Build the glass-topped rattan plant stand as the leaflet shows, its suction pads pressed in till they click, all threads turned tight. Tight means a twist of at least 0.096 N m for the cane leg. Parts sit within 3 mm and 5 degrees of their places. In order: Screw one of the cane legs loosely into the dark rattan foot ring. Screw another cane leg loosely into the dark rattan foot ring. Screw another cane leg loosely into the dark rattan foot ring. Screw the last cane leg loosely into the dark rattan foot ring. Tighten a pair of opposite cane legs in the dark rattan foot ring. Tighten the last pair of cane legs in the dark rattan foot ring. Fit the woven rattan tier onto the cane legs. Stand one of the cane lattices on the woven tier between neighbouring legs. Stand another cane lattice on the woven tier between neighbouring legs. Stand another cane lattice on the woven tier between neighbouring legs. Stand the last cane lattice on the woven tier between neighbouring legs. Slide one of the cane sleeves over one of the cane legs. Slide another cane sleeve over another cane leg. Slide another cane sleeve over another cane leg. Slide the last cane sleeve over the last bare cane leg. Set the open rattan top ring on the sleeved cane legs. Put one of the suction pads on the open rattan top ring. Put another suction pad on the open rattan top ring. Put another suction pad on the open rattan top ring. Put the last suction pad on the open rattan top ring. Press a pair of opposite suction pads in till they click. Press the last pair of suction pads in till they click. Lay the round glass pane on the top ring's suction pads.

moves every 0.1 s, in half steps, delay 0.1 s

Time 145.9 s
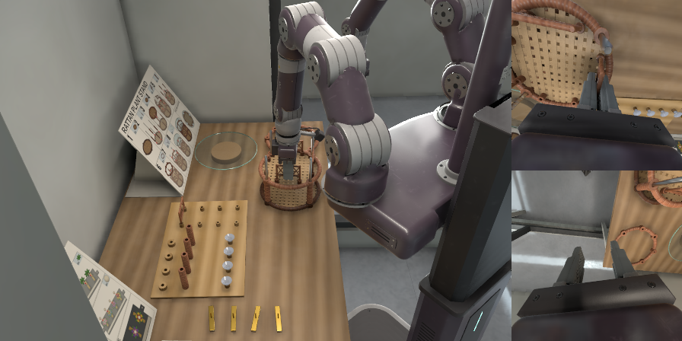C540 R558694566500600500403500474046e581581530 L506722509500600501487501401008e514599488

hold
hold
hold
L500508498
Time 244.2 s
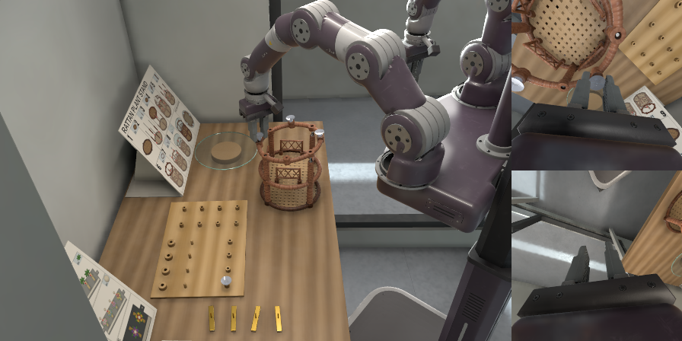C540 R601679561500600499412499453029e619563527 L485700530499600500413499451025e521599489

L501472496
L499468496
L501474494
L501484496
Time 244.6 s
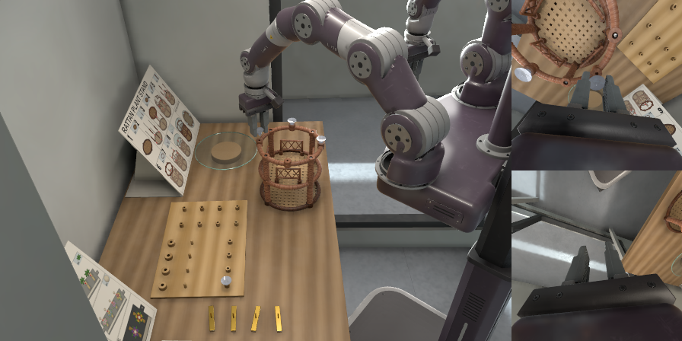C540 R601678561500600499412499453029e619563527 L486694529499600500413499451025e522595487

hold
hold
L500510500
L498520500
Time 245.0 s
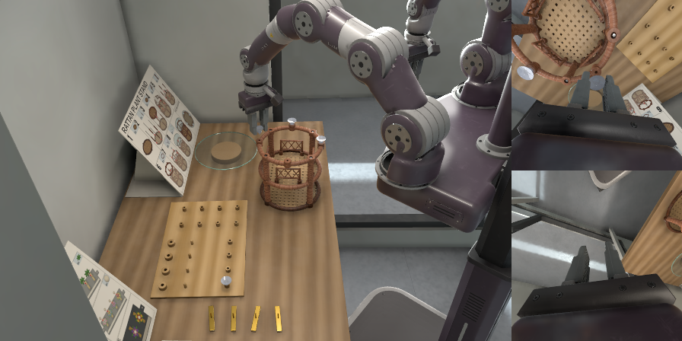C540 R601679561500600499412499453029e619563527 L485694529499600500413499451025e523595487

L498526500
L498526500
L500522498
L500518498
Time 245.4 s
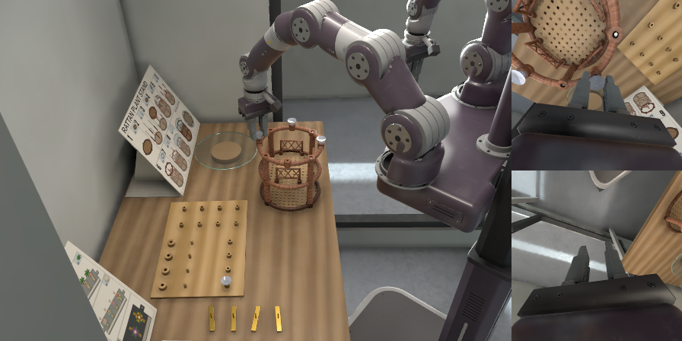C540 R601679561500600499412499453029e619563527 L485699529499600500413499451025e521598489

L502510498
hold
hold
hold
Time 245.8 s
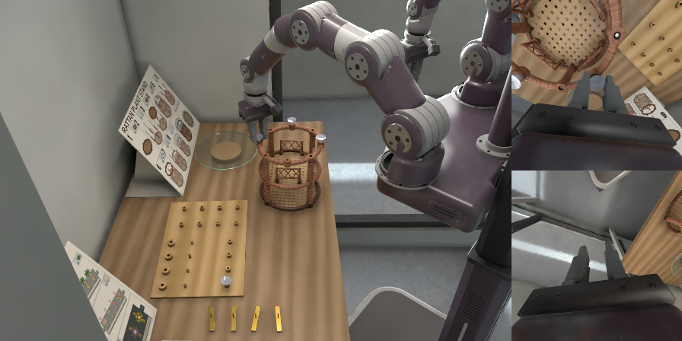C540 R601679561500600499412499453029e619563527 L485701529499600500413499451025e521600489

L500500498500500500517
hold
hold
hold
L502490498
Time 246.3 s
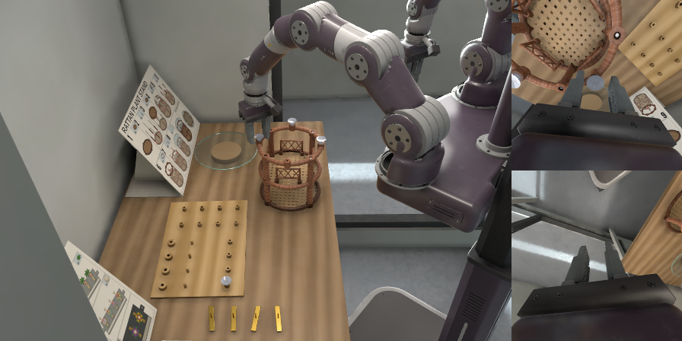C540 R601679561500600499412499453029e619563527 L485702529499600500413499451042e521600489

L502474498
L500456490500498500500
L497440477500494500500
L493450456500486500500
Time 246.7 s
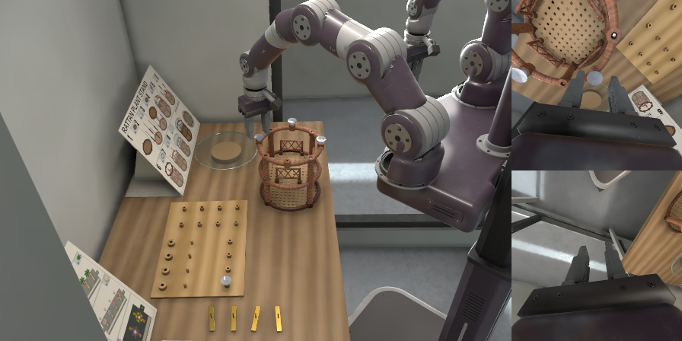C540 R601679561500600499412499453029e619563527 L485694528499600500414499450042e522594486

L486482431500478498500
L480518408500472498500
L476546393498468500500
L475558387498466500500
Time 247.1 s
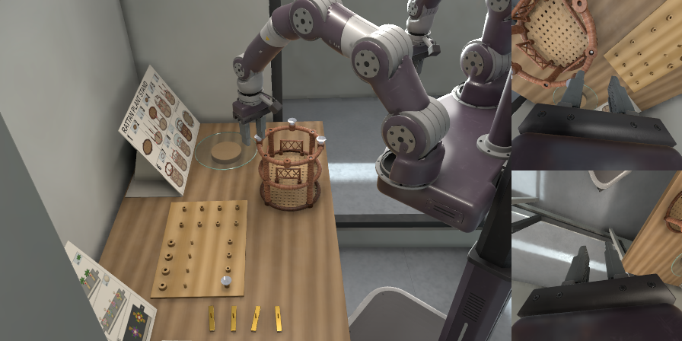C540 R601679561500600499412499453029e619563527 L480695511499600500424500434042e519590478

L476562383500464500500
L476562381500464500500
L476560383498464502500
L476562381498464502500
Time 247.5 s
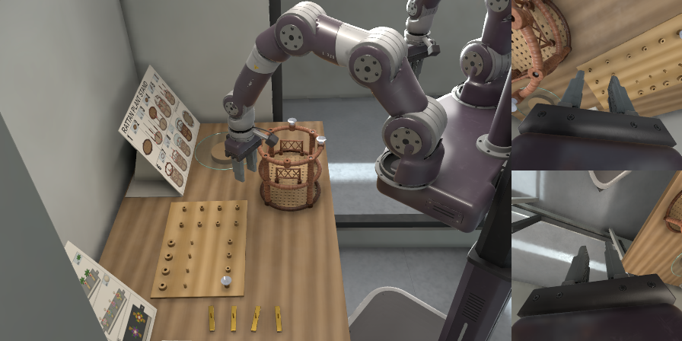C540 R601678561500600499412499453029e619563527 L474709487500600500444500417042e510595467

L476562383500464502500
L476562385500464502500
L476562385498464502500
L476562383498464502500
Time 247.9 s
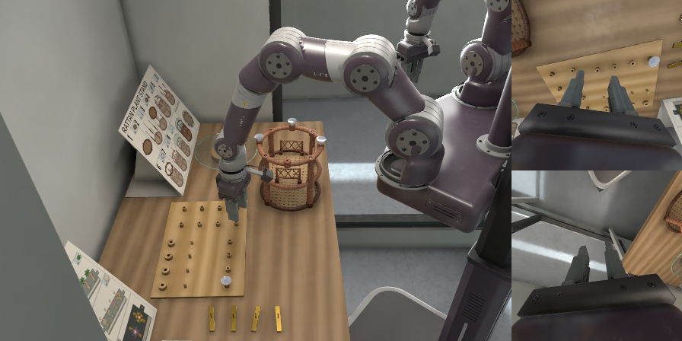C540 R601678561500600499412499453029e619563527 L469720466500600500464500407042e504601458

L476560383500464502500
L477558389500466502500
L480554396498468502500
L482542418498474502500
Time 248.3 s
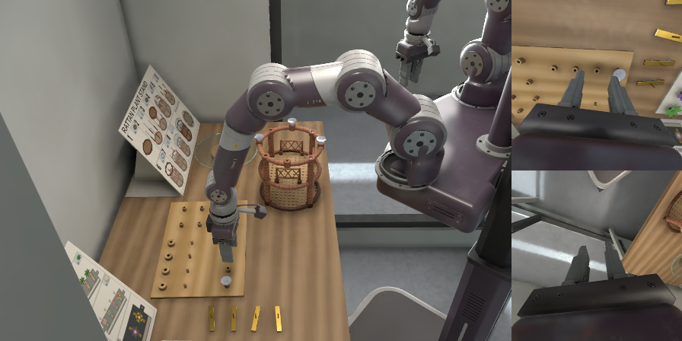C540 R601678561500600499412499453029e619563527 L464733442500600501488501401042e496612442

L489528444498482502500
L495516469498490502500
hold
hold
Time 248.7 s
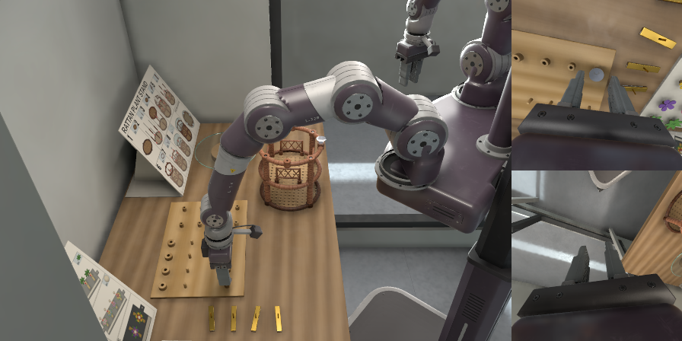C540 R601678561500600499412500453029e619563528 L462739432500600500499500400042e494620434

L500496500
hold
L500506500
L502522500
